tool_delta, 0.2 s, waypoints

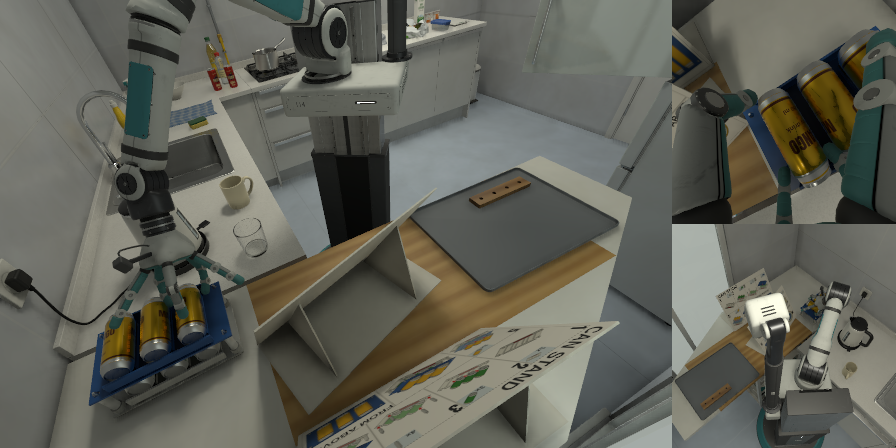R -379 493 352, 13 84 -52, -44 52 73, 107, tips 0 -61 146, 113 -36 129, 36 50 147, -36 50 146, -113 -37 129. Camera 637, -9 67 74, 99 13 0

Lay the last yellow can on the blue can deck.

R499499500500500500499t500500500i500500500m500500500r500500500l500500500
